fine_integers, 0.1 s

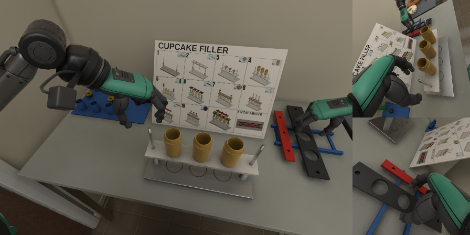R 549 -357 850, -1 0 -100, 2 100 0, 64, tips 15 7 125, 24 86 126, 6 86 125, -10 40 66, -22 39 59. L 367 146 1018, 2 -1 -100, -48 88 -2, 56, tips 15 -11 124, 24 -82 125, 7 -82 125, -10 -40 66, -22 -40 59. Base. Head 11 43. Camera 124 16 1320, 65 14 -75, 19 -98 -2
54893,-35683,84971,-327,-31331,-35,6365,1548,721,12456,2383,8585,12557,622,8587,12548,-992,4031,6555,-2156,3944,5929,36691,14596,101832,-7797,30300,-261,5597,1495,-1102,12424,2398,-8171,12525,665,-8226,12511,-970,-4032,6610,-2161,-3952,5937,0,0,0,1875,7465

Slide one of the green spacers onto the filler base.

54894,-35699,84971,-326,-31332,-25,6374,1553,730,12457,2381,8602,12557,620,8604,12551,-998,3997,6592,-2152,3880,5923,36828,19824,101599,-7951,30346,-114,5602,1504,-1092,12424,2395,-8188,12526,662,-8239,12513,-970,-4039,6555,-2079,-3877,5997,2,16,0,1878,7465
